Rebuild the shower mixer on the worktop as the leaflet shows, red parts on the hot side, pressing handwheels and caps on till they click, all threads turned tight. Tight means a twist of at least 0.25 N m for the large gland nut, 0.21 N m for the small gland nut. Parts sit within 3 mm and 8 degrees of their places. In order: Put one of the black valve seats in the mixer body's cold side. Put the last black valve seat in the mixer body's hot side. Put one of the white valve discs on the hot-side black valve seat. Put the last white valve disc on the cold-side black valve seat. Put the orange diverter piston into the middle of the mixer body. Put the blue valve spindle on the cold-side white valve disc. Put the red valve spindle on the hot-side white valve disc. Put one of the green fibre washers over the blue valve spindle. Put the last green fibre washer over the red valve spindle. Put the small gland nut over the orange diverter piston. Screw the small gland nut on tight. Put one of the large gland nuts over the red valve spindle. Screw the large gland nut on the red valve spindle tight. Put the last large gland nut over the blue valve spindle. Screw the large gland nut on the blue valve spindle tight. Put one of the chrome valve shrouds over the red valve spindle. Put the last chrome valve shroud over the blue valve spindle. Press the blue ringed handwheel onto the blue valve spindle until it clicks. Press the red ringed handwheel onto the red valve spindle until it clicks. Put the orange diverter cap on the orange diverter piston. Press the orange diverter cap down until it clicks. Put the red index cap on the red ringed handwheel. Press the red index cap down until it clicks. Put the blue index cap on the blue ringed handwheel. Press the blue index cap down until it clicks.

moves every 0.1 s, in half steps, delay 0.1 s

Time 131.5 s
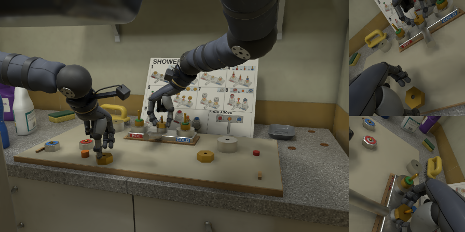C515 R491563478500600500413500550030t515520624i524565625m506565626r490540566l479539560e540496397 L455567432500600500491500400054t515488624i524419625m506419625r490460566l479461559e374501415

Rt502524494i499491497m500489496r500500497l501500497
Rt502529491i499487496m499486494
R500500500500510500500r500500497l501500497
R500500500500524500500i498486495m499484493r500500497l501500497e520500491
R500500500500542500500t503528491i498486496
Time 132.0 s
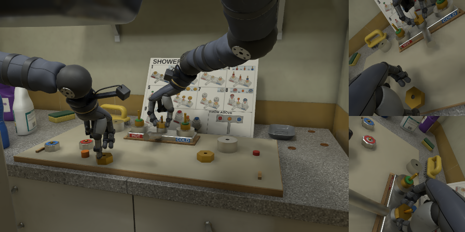C515 R491563478500600500415500553025t515524624i524564625m506565625r490540563l479539557e541496397 L455567432500600500491500400054t515488624i524419625m506419625r490460566l479461559e374501415

R500500500500558500500i498487496r500500497l500500498
R502500499500568500500
R502500499500572500500t505528491r500501497l500501498
R499500498500574500500
R500500500500578500500
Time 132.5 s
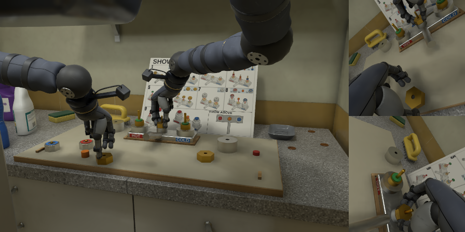C515 R491563478500600500453500588025t512524624i524563625m507565625r491540558l479539553e546499392 L455567432500600500491500400054t515488624i524419625m506419625r490460566l479461559e374501415

R502500499498580501500t510528491m498482493r499501499l500501499
R501500497497580499500
R497500497499580498500t513527491r499501499
R495500498499582498500t515527491r500501499l500501499
R495500498500572500500
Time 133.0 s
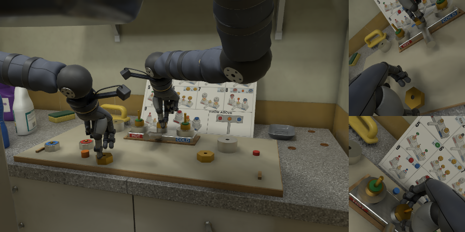C515 R492563478500600500523500597022t507526623i525563625m506563625r490542557l479541552e534507389 L455567432500600500491500400054t515488624i524419625m506419625r490460566l479461559e374501415

R494500496500542500500t519527491i497487495r500501499
R495500498497516499500t522527491
hold
Rt524527491i496487495
Rt514518496i497491497m499490496
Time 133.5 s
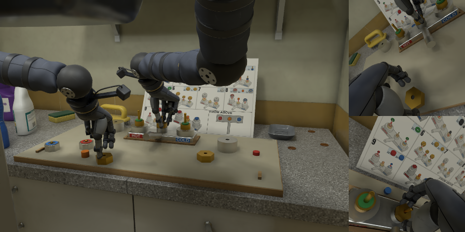C515 R492563478501600501553499584021t504527623i525562625m507563625r490543556l478542551e525508390 L455567432500600500491500400054t515488624i524419625m506419625r490460566l479461559e374501415

R493498498t504504499i499498499m500497499
Rt500499500i500501500m500501500
R495496498t501497500i500502500m500502500
Rt501496500i500503500m500502500
Rt503495500i500505500m500505499r500500501l500500501
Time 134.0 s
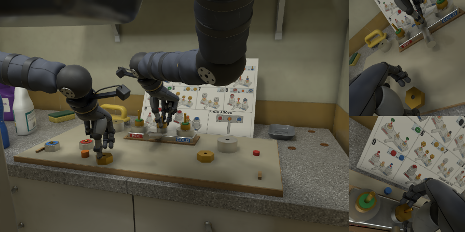C515 R492563478501600501554499584026t503525622i526565625m507566626r490543556l478542551e525508390 L455567432500600500491500400054t515488624i524419625m506419625r490460566l479461559e374501415

R497496499t507488501i500514500m500514499r500499504l500498504
R499484498500498500500t508487502i499516501m500518499r500497505l500499503
R505468496500496500500t507491501i498512500m500511500r500498506l501498505
R518452490500492500500r500500503l500500503e540494499
R531446481498488501500t503500500i499501500m500499500r500500502l500500503
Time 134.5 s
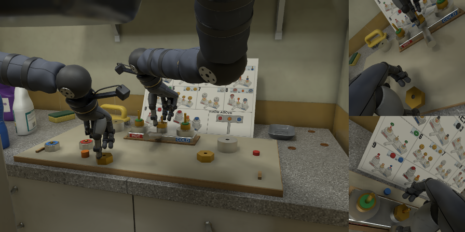C515 R491559478500600500553499585057t512511624i525582626m507584625r490540561l478540555e526507390 L455567432500600500491500400054t515488624i524419625m506419625r490460566l479461559e374501415

R552454467498486501500r500500502l500500502
R568468458500486500500
R575478453500486500500r500500502
R575482453500488500500r500500502l501500501
R575484453498488501500e582490449
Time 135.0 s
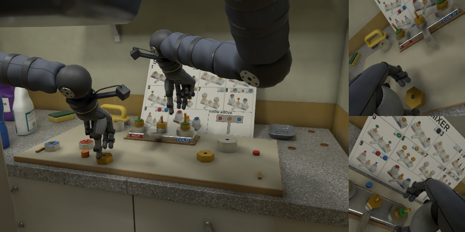C515 R506548469500600500542499591058t515510624i524583626m507583625r490540565l478540558e546508382 L455567432500600500491500400054t515488624i524419625m506419625r490460566l479461559e374501415

R572490457498486501500e577484448
R561508462500486500500l500499501e561488450
R543522473500488500500
R523528486
R507524496500498500500
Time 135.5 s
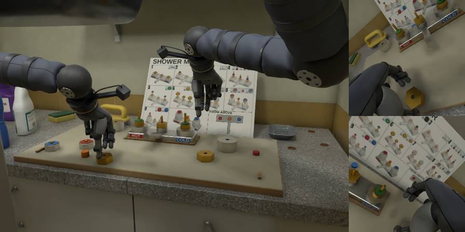C515 R523548458500600500531500595058t515510624i524583626m507583625r490540566l479539560e563505369 L455567432500600500491500400054t515488624i524419625m506419625r490460566l479461559e374501415

hold
R500504500
hold
hold
hold
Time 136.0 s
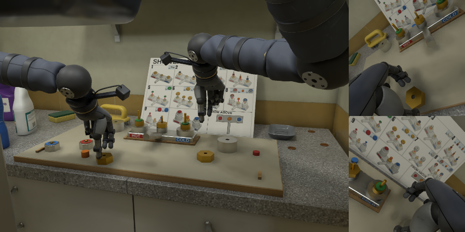C515 R524551457500600500530500595058t515510624i524583626m507583625r490540566l479539560e564506367 L455567432500600500491500400054t515488624i524419625m506419625r490460566l479461559e374501415

Re485516493
R498498501e471530484
Re467532484
Re475524488
hold
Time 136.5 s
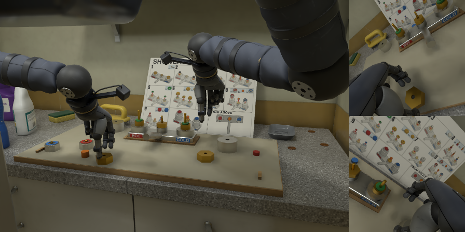C515 R524551457500600500530500595058t515510624i524583626m507583625r490540566l479539560e558512364 L455567432500600500491500400054t515488624i524419625m506419625r490460566l479461559e374501415

hold
R500508487500496500500t500502500i500498500m500498500 L500514500t500497500i500503500m500502500
R499516471500494500500t500505500l500500499 L500526500t500495500i500505500m500505500e506504500
R496524451500488500500t500501500 L500526500t500495500i500505500
R497532436500482500500 L500516500t500496500i500505500m500505500
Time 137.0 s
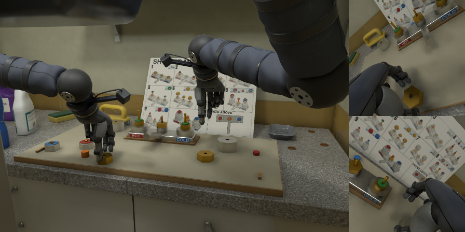C515 R524553454500600500528500596054t515512624i524582626m507582625r490540566l478539560e559513361 L455570432500600500491500400049t515485624i524421625m506421625r490460566l479461559e374502415

R497540423500480500500t500499500 L501508497t500496500i500505500m500505500
R494544422500480500500l501500500 Lt500496500i500505500m500505500
R496542438498480501500 L500500500t500496500i500505500m500505500
R497538459498482501500 Li500501500m500501500
R499526479500488500500 Lt501489498i499504499m500504499r500500498l500500498
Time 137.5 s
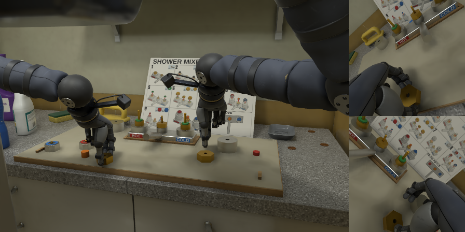C515 R523563436500600500510500600054t515512624i524581626m507582625r490540566l479539559e566512345 L455572432500600500491500400038t515481625i524428625m506428625r490460566l479461559e375502414

R500516494501494502500 Lt502480495i499508498m500507497r500500497
L501490502500498500500t502478495i499510498m500509497r500500497l501500497
L501478504500496500500t501478495i499512498m500511497r500500497
L505464513500496500500r500500497l501499498
L509456527500494500500r500500497l501499498
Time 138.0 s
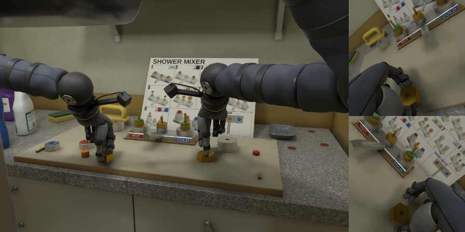C515 R523567433500600500504500600054t515512624i524581626m507582625r490540566l479539559e567511342 L455570432500600500493500400035t515479624i524428625m506428625r490460563l479461556e375502415

R500500500 L517454551500492500500m499511496r500500497l500500498e515480526
L524456572500492500500i499511497l500500498e526476533
L530460583500492500500r500499497l500500498e531478534
L531464585500492500500e534480531
L529464585500492500500l500499498e536478530
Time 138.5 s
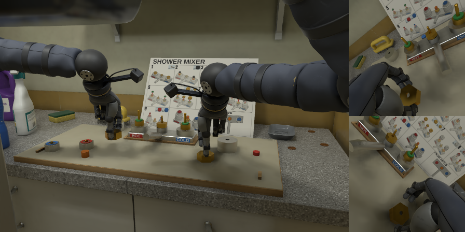C515 R523567433500600500504500600054t515512624i524581626m507582625r490540566l479539559e567511342 L460559447500600500500500400035t515479624i524429625m506429625r490460559l479460553e380497422

L529464585500492500500e538478529
L529464585500494500500r500499499e539478529
L528464583500494500500e543478526
L527468580502492499500e542478524
L524474570502492499500r499499499l500499500
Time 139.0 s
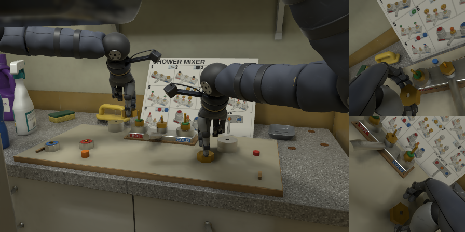C515 R523567433500600500504500600054t515512624i524581626m507582625r490540566l479539559e567511342 L469548473500600499507499400035t515479624i524429625m506429625r490458557l478459551e393490431

L519488555500492500500
L514500540500492500500
L507506521
L502506506502498499500
hold
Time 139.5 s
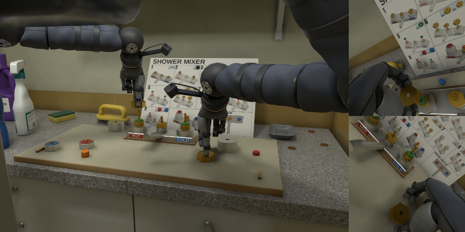C515 R523567433500600500504500600054t515512624i524581626m507582625r490540566l479539559e567511342 L473547484500600499513499401035t515479624i524429625m506429625r490458556l478458551e400489433

hold
L500500500
hold
hold
L499502498
L497504499
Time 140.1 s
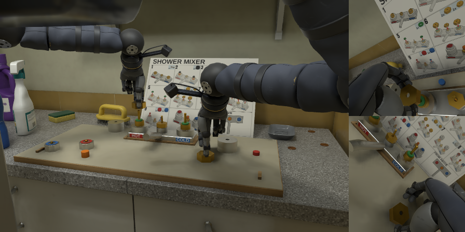C515 R523567433500600500504500600054t515512624i524581626m507582625r490540566l479539559e567511342 L473547484500600500513500401035t515479624i524429625m506429625r489458556l478458551e400489432

L497508499
L499514498
L500520500
L500526500t503478495m500510497r500499500
L499532498
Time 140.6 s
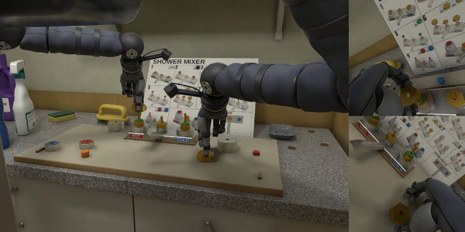C515 R523567433500600500504500600054t515512624i524581626m507582625r490540566l479539559e567511342 L473551484500600500513500401035t515479624i524429625m506429625r489458556l478458551e401490432

L499534498
L500528500
L502520499
L500514500
L500508500
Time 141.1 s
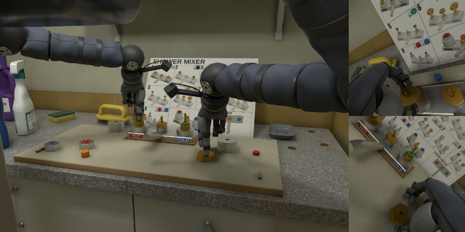C515 R523567433500600500504500600054t515512624i524581626m507582625r490540566l479539559e567511342 L473559484500600500513500401035t516479624i524429625m506429625r490457556l478458551e402494430

hold
hold
hold
L500500500t501489498i499506499m500505499
L500502500t501500500i500501500m500501500e501494504
Lt500501500i500498500m500499500
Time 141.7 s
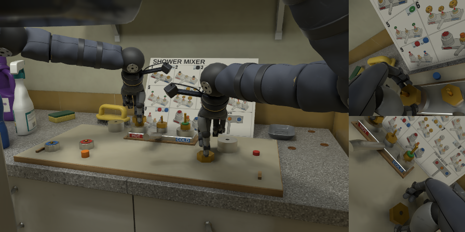C515 R523567433500600500504500600054t515512624i524581626m507582625r490540566l479539559e567511342 L473560484500600500513500401035t516479625i524429625m506429625r490457556l478458551e402494429

Lt500502500i500497500m500497500
Lt500503500i500496500m500496500
Lt500507500i500493500m500492500r500501502l500501501
Lt500508500i500491500m500491500r500500504l501502505
L503502503r500501504l500501503
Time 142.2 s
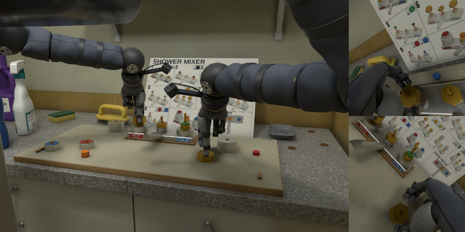C515 R523567433500600500504500600054t515512624i524581626m507582625r490540566l479539559e567511342 L473560484500600500513500401046t515485625i524423625m506423625r490457557l478458551e403493430

L529500522t500502500l501502503
L544500536r500503504l501502503
L508500518
L459500497r500501503
L436500499r500500502l500500502
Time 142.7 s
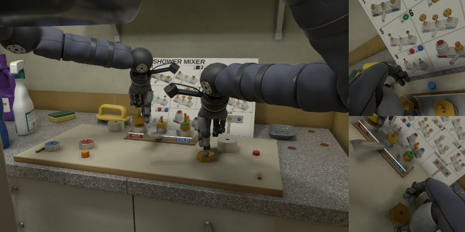C515 R523567433500600500504500600054t515512624i524581626m507582625r490540566l479539559e567511342 L478560488500600500513500401058t515490625i524417625m506417625r490460563l479462557e409493430

L437500515
L455500536t495494500r500500502e479488507
L484500552t495490500l500499501e508484512
L516500552t499489500
L541500539t503490500
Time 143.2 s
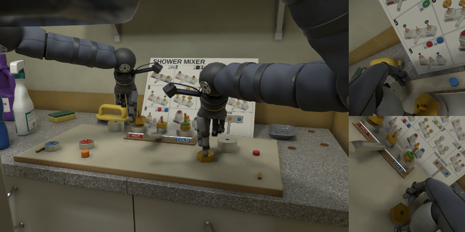C515 R522567433500600500504500600054t515512624i524581626m507582625r490540566l479539559e567511342 L466560494500600500513500401063t511495624i524417625m506417625r490460566l478461559e401491431

L553498512t506494500l501500500
L554498484t507499500
L538500462t507504500
L516502448t505509501
L486504448t501512501
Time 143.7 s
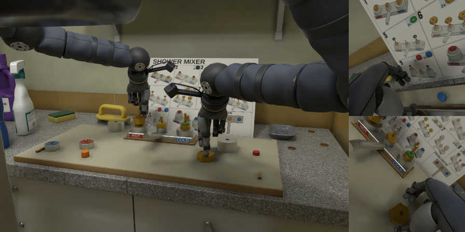C515 R523567433500600500504500600054t515512624i524581626m507582625r490540566l479539559e567511342 L476560496500600500513500401046t517478623i524417625m506417625r490460566l479461560e411491431

L461504460t496512501e448506497
L447504486t493510500e448498501
L445504512t491505500e458494502
L460502537t491498500
L484500552t494493500
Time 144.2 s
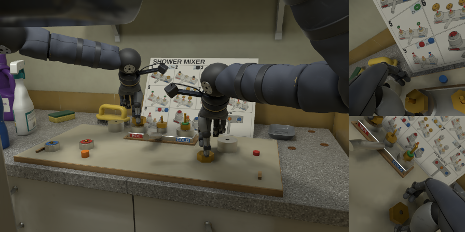C515 R523567433500600500504500600054t515512624i524581626m507582625r490540566l479539559e567511342 L469561489500600500513500401067t518499624i524417625m506417625r490460566l479461560e401492430

L513500551t498490500
L538498538t502489500
L553498512t506491501
L556500485t508496501
L541502461t509502501
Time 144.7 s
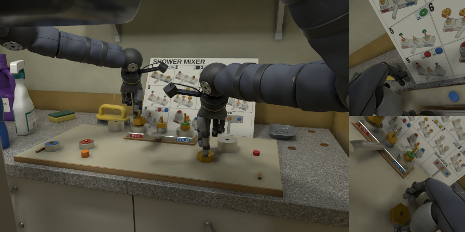C515 R523567434500600500504500600054t515512624i524581626m507582625r490540566l479539559e567511342 L473561499500600500513500401050t509482623i524417625m506417625r490460566l479461560e411491431

L519504445t507508501
L488504445t503512501e463510496
L461504459t498512501e446504497
L447502488t495510500
L446504514t492505500
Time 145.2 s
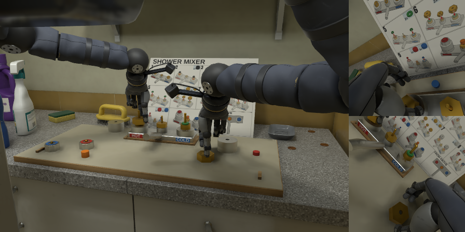C515 R523567433499600500504500600054t515512624i524581626m507582625r490540566l479539559e567511342 L475561488500600500513500401058t523490625i524417625m506417625r490460566l479461560e405493430

L460502537t491498500
L481502551t493493500
L513500551t497490500
L538498538t502489500
L553498514t506490500
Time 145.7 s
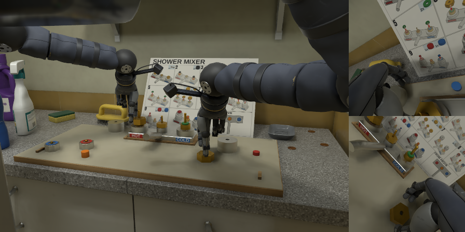C515 R522567433500600500504500600054t515512624i524581626m507582625r490540566l479539559e567511342 L467561496500600500513500401064t507496623i524417625m506417625r490460566l479461560e403491431

L556500485t509495501
L541502461t509501501e518504496
L519502443t508508501e488510496
L490504434t503512501e459516493
L467504435t498513501e444516492
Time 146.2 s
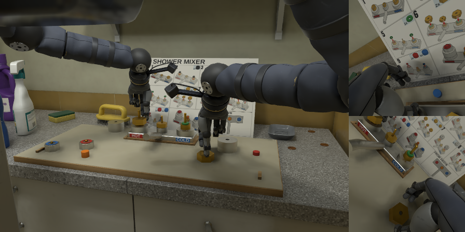C515 R523567433499600500504500600054t515512624i524581626m507582625r490540566l479539559e567511342 L477561493500600500513500401048t520480624i524417625m506417625r490460566l479461560e411492431

L471502459t495510500
Lt495504500
Lt497499500
Lt498497500
L502500499
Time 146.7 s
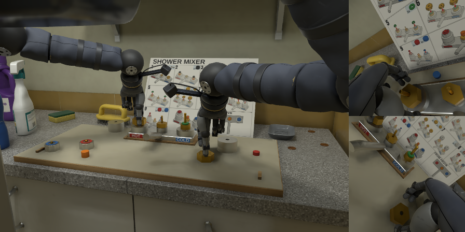C515 R523567433500600500504500600054t515512624i524581626m507582625r490540566l479539559e567511342 L473561484500600500514500401060t516492624i524417625m506417625r490460566l479461560e403494430

hold
hold
L497500499
hold
hold
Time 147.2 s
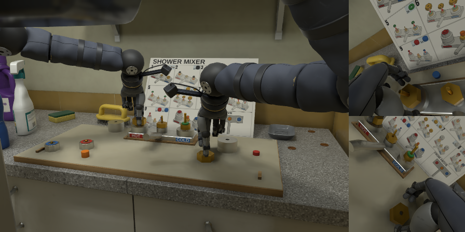C515 R523567433500600500504500600054t515512624i524581626m507582625r490540566l479539559e567511342 L473561484500600500513500401058t515490624i524417625m506417625r490460566l479461560e403494430

hold
hold
L498498501500488500500t500495500i500505500m500505500
L501496502500478500500
L503498501500484500500t500495500i500505500m500505500
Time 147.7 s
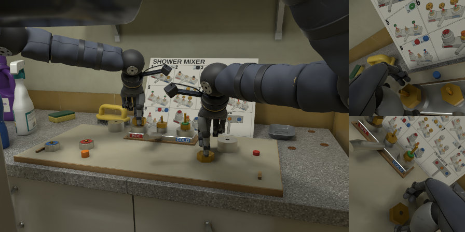C515 R523567433500600500504500600054t515512624i524581626m507582625r490540566l479539559e567511342 L473561484500600500517500401056t515489624i524418625m506418625r490460566l479461560e403494430

Lt500496500i500505500m500505500
Lt500496500i500505500m500505500
Lt500496500i500505500m500505500
Lt500496500i500505500m500505500
Lt500496500i500505500m500505500
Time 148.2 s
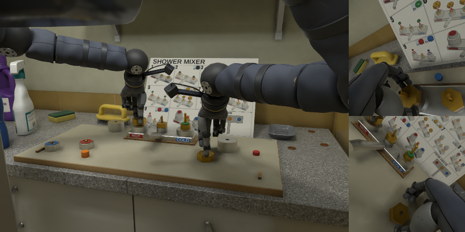C515 R523567433500600500504500600054t515512624i524581626m507582625r490540566l479539559e567511342 L473561484500600500524500403040t515482624i524426625m506427625r490460566l479461560e405494429

Lt500499500i500501500m500501500
Lt501487498i499506499m500506498r500499498l500500499
Lt502474493i498512496m499512495r500500497l500500497
L500500500500502500500t503466489i498517495m499516494r500500497
L500498500502514499500m499516494r500500497l501499497
L500498500502530499500t503466489i498518495m500517494r500500497
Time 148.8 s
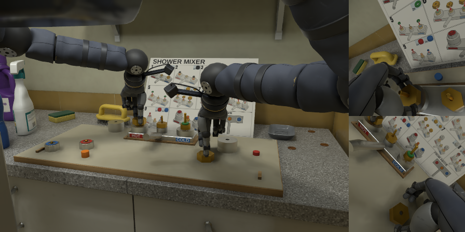C515 R523567433500600500504500600054t515512624i524581626m507582625r490540566l479539559e567511342 L473561484500600500522500402034t515479624i523429625m506429625r490460563l479461557e405494429

L501498502500546500500r500500497l501499498
L501498502500558500500r500500497l500500498e455478509
L500498500500562500500
L500498500500564500500r500499497l500500498
L502498499499564498500
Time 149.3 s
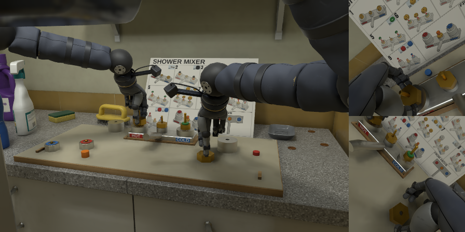C515 R523567433500600500504500600054t515512624i524581626m507582625r490540566l479539559e567511342 L473561484499600500468500405034t517479625i523429625m507430625r490460559l479460553e393489431

L502500499499564498500e473466513
L501500497500566500500t499466488i499518495m499515494r500499499l500499499
L501500497500562500500
L503498497501538497500t495466488r500499499l500499499
L503498497
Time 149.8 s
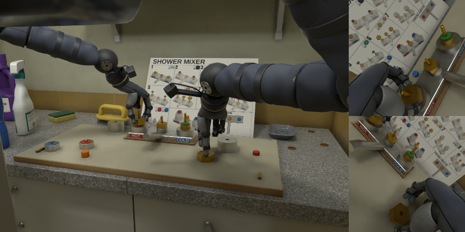C515 R523567433500600500504500600054t515512624i524581626m507582625r490540566l479539559e567511342 L473561484500600500426500432034t522479624i523428625m506432625r490459557l478459552e389482434

L503498497500504500500t491466488m500513495r499499499
hold
hold
L503496497t493474493i500515497m500510497r500499500
Lt497491498i500505499m500503499r501500500
L503496497t500501500i500499500m500499500r500501500
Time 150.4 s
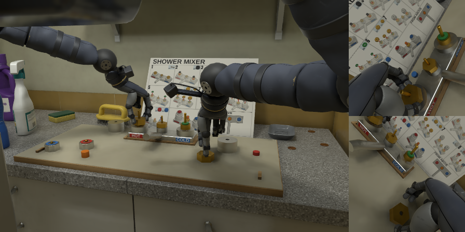C515 R523567433500600500504500600054t515512624i524581626m507582625r490540566l479539559e567511342 L473561484500600500425500434034t522479624i523428626m505432625r490457556l478458551e389481435

Lt500502500i500498500m500498500
Lt500503500i500497500m500497500
Lt500503500i500496500m500496500r500499500
Lt497507500i500492500m500490500r500502502l500501501
L498500501500498500500t495505500i501495500m501491500r500501506l501502505
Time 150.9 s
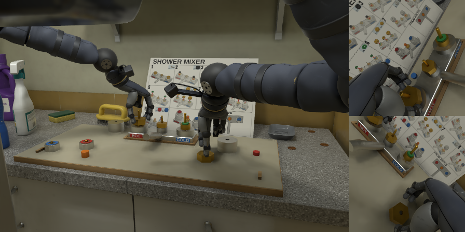C515 R523567433500600500504500600054t515512624i524581626m507582625r490540566l479539559e567511342 L473560484500600500424500435044t522484625i523423626m505427625r490458556l478459551e389481435

L498502501500486500500t495503500r500501505l500501504
L499504498500470500500t496500500
L501502497500450500500r500500502l500500502
L500500500500432500500r500500502e519534487
L500500500500424500500t499500500r500500502
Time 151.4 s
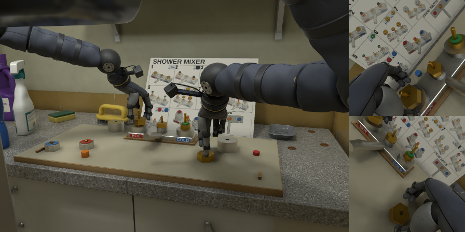C515 R523567433500600500504500600054t515512624i524581626m507582625r490540566l479539559e567511342 L473561484500600500446500416053t516488625i524419626m506419625r490460562l478460556e389485433

L500500500501424502500r500500502l500500502
L500500500501424502500r500500502
L500500500501428502500r500500502e557518493
L500500500500456500500l501500501
L500500500500484500500
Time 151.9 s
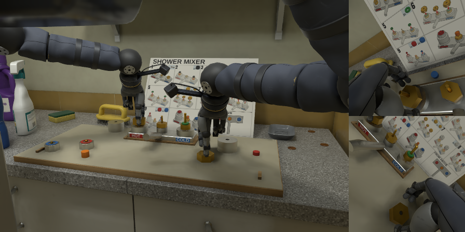C515 R523567433500600500504500600054t515512624i524581626m507582625r490540566l479539559e567511342 L473561484500600500511500401054t515488625i524419626m506419625r490460566l478460559e401493430

Ll501501501
hold
L499500498501498502500t500496500i500504500m500504500
L499500498501486502500t500495500i500505500m500505500
L500502500500472500500t500495500i500505500m500505500
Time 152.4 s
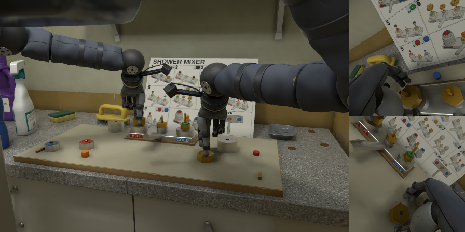C515 R523567433500600500504500600054t515512624i524581626m507582625r490540566l479539559e567511342 L473561484500600500519500402047t515485625i524422626m506422625r490460566l479461560e404494430

L500502500500460500500t500496500i500506500m500505500
L499500498500456500500t500496500i500506500m500505500
L499500498500470500500t500496500i500506500m500505500
L500500500t500500499i500502500m500505500
Lt500493499i499505499m500503499
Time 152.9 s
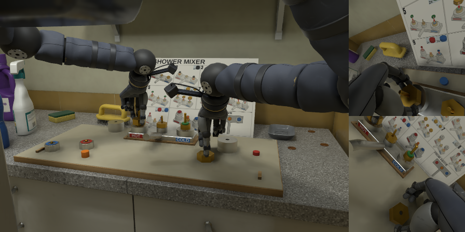C515 R523567433500600500504500600054t515512624i524581626m507582625r490540566l479539559e567511342 L473561484500600500545500411038t515481625i524428626m506428626r490460566l479461560e411496428

Lt502479495i499510497m500508496r500500497l500500498
Lt503467490i498516495m499514494
L499500498501502502500t504466489i498517495m499515494r500500497l501500497
L500498500501514502500i498518495m499516494r500500497
L500498500500530500500r500500497l501499497
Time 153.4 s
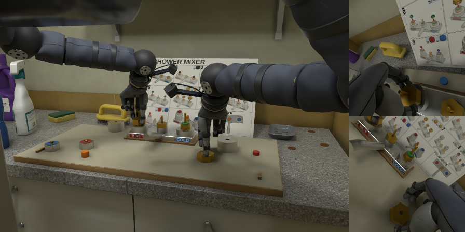C515 R523567433500600500504500600054t515512624i524581626m507582625r490540566l479539559e567511342 L473561484499600500543501410034t515479624i523429625m506429625r490460563l479461557e412496428

L500498500499550498500t502467489m500515495r500500497e451488510
L503500501499564498500r500500497l500500498
L504500501500570500500t496467489i499520495r500499497l500500498
L506500500502568499500t492466489m500511496l500500498
L506500498502544499500t488467489i500520494m500510496r500499498l500499498e467482507
